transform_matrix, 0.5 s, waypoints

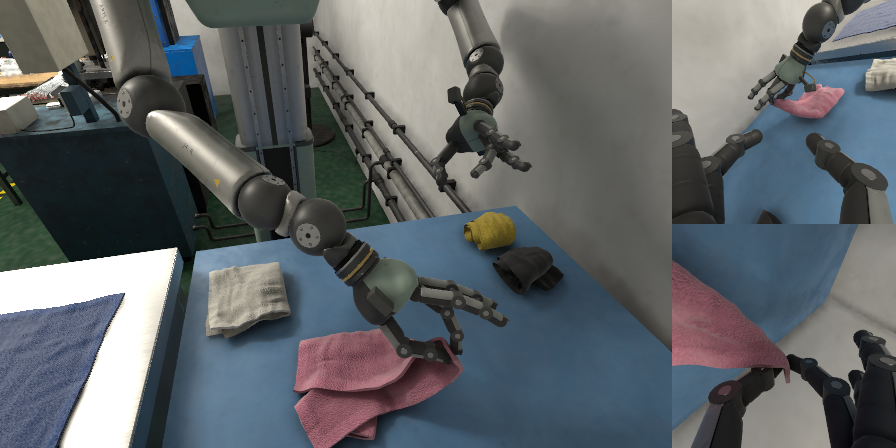R 679 189 964, 56 62 -54, -12 71 69, 0, tips 0 -9 145, 23 78 145, 0 8 148, -23 78 145. L 429 310 1070, 78 -55 -31, -62 -57 -54, 45, tips 0 33 145, 23 -99 133, 0 -30 147, -23 -98 133. Base. Camera 904 4 1378, -77 14 -62, 19 98 -2
right matrix: -0.817 -0.124 0.563 0.679 0.321 0.714 0.623 0.189 -0.479 0.689 -0.543 0.964; gripper: 0.000; thumb: 0.000 -0.009 0.145; index: 0.023 0.078 0.145; middle: 0.000 0.008 0.148; ring: -0.023 0.078 0.145
left matrix: -0.120 -0.617 0.778 0.429 -0.613 -0.570 -0.547 0.310 0.781 -0.543 -0.310 1.070; gripper: 0.045; thumb: 0.000 0.033 0.145; index: 0.023 -0.099 0.133; middle: 0.000 -0.030 0.147; ring: -0.023 -0.098 0.133
base: 0.000 0.000 0.000

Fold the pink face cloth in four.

right matrix: -0.763 0.134 0.633 0.713 0.573 0.595 0.564 0.160 -0.301 0.792 -0.531 0.959; thumb: 0.000 0.017 0.130; middle: 0.000 -0.031 0.122; ring: -0.023 0.077 0.145
left index: 0.023 -0.102 0.129; middle: 0.000 -0.031 0.147; ring: -0.023 -0.102 0.129
